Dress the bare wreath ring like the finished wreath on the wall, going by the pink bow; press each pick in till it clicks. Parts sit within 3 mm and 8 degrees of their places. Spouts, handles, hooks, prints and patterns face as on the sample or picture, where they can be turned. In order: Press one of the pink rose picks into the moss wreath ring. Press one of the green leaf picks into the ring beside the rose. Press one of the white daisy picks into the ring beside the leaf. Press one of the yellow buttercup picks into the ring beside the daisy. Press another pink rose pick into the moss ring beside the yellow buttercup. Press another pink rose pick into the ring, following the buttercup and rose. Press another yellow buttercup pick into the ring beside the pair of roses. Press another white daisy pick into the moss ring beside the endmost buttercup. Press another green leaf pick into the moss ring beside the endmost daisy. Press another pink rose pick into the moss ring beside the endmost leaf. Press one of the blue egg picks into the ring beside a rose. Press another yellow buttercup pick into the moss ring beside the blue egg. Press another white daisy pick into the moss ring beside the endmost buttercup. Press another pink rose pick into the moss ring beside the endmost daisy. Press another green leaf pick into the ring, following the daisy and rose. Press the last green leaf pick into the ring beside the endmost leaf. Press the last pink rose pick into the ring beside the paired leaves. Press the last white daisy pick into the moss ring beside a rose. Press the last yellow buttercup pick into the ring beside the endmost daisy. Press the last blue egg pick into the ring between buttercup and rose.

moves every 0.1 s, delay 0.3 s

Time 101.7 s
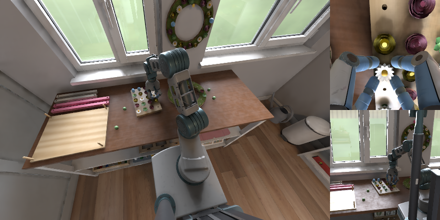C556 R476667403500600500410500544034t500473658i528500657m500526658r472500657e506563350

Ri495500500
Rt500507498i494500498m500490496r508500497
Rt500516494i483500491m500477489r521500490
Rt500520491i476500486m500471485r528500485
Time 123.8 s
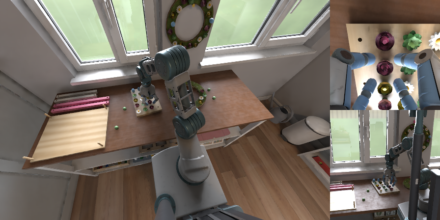C556 R468665386500600499410501544053t500464657i535500658m500536658r464500657e503557340

Rt500504500i495500500m500495500r504500500
Rt500504500i494500500m500495500r504500500
Rt500504500i494500500m500495500r504500500
Rt500504500i494500500m500495500r504500500
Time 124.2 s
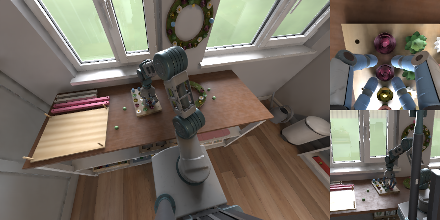C556 R468667386500600500410500544042t500469657i528500658m500530658r469500657e502557341

Rt500504500i494500500m500495500r504500500
Rt500504500i499500499m500499499r499500500
Rt500502500i500500499m500500499r499500500
Rt500507497i485500493m500485494r514500495
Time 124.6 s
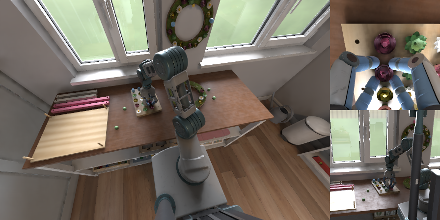C556 R468667386500600500410500544032t500474657i522500658m500525658r472500657e502557341

Rt500515492i472500485m500472486r527500487
Rt500522487i464500477m500464478r535500479
Rt500521488
Rt500518490i468500480m500468481r531500482
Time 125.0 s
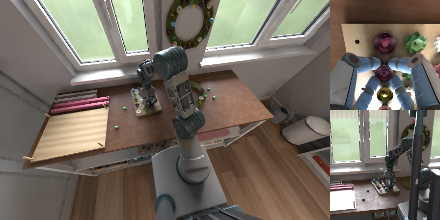C556 R468667386500600500410500544029t500476657i521500657m500524657r473500657e502557341

Rt500513494i475500486m500475486r524500488
R501498500
R501489500
R501478500
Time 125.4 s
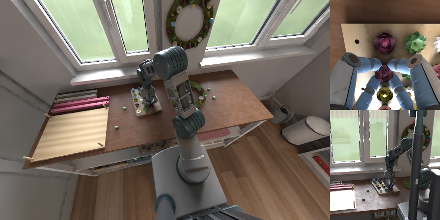C556 R468667386500600500410500544027t500477656i520500657m500523657r475500657e502557341

R506467500
R514462500500501500500e523489485
R529466499500502500500t500515493i473500485m500473485r526500487
R543475499500503500500t500517491i470500482m500470482r529500484
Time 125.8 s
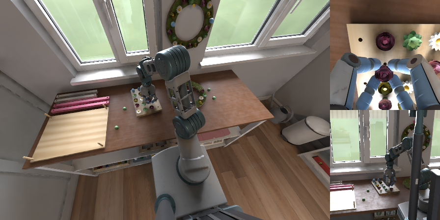C556 R469661386500600500410500544027t500477656i520500657m500523657r474500657e504556339

R551486499500503500500t500519490i467500479m501467480r532500481
R554494499500503500500t500520489i465500478m501465478r534500480
R555499499499504500500t500518491i468500481m501468481r531500483
R555500499499504499500t500513494i475501486m501475486r524500488
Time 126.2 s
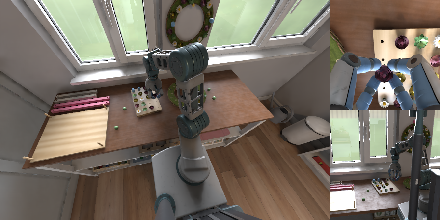C556 R485647386500600501412499547027t500477656i520500657m500523657r475500657e519550330

R554500499500503499500m501475486
R554500499500503500500i475501486m501475486
R555500499500504500500i475501486m501475486
R555500499500504500500
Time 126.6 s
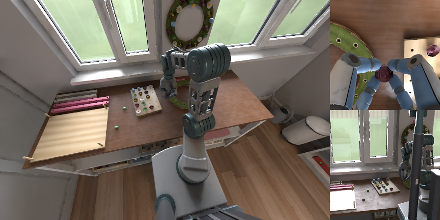C556 R509647385500600500415500552027t500477656i520500657m500523657r474500657e532548325

R554500498500504499500
R554501498499504499500
R554504499500503500500
R552508500500503500500
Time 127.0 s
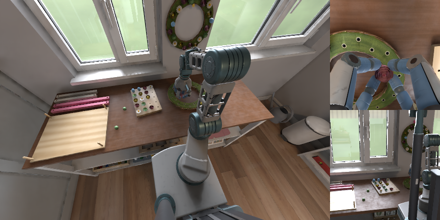C556 R529647384499600501417499556027t500477656i520500657m500523657r474500657e540547322

R538511499t500516493i471501484m501471484r528501485
R522511500500502499500t500515493i473501485m501473485r526501486
R509508499t500516492i472501483m501471484r528501485
Rt500514493i475501485m501475486r524501487
